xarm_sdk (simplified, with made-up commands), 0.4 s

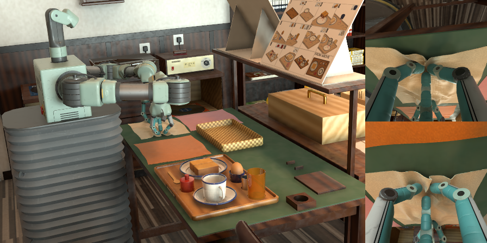R 415 -16 17, 5 26 -97, -77 62 13, 18, tips 0 -17 146, 15 8 146, -15 9 147. L 430 147 15, -3 -26 -97, 92 36 -13, 8, tips 0 11 144, 11 -6 145, -10 -6 146. Base. Camera -201 -2000 702, 32 90 -30, 93 -36 -6
right.set_servo_cartesian([414.9, -15.5, 17.2, 172.6, 13.3, -130.6])
right.set_gripper_position(109)
right.move_thumb(0.0, -16.6, 146.3)
right.move_index(14.6, 8.2, 146.4)
right.move_middle(-15.5, 9.0, 146.9)
left.set_servo_cartesian([430.0, 147.3, 14.6, -172.4, 13.1, 113.0])
left.set_gripper_position(45)
left.move_thumb(0.0, 10.9, 144.3)
left.move_index(10.9, -6.1, 144.5)
left.move_middle(-10.3, -6.1, 146.1)
base.move(0.0, 0.0, 0.0)

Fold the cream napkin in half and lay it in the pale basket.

right.set_servo_cartesian([415.5, -16.4, 14.4, 172.5, 13.1, -130.7])
right.set_gripper_position(18)
right.move_thumb(0.0, -8.3, 146.2)
right.move_index(8.2, 4.6, 146.3)
right.move_middle(-7.5, 4.3, 146.0)
left.set_servo_cartesian([430.5, 147.2, 12.8, -172.3, 13.0, 113.1])
left.set_gripper_position(0)
left.move_thumb(0.0, 1.8, 140.3)
left.move_index(-2.4, 1.0, 137.6)
left.move_middle(4.8, 2.7, 137.3)
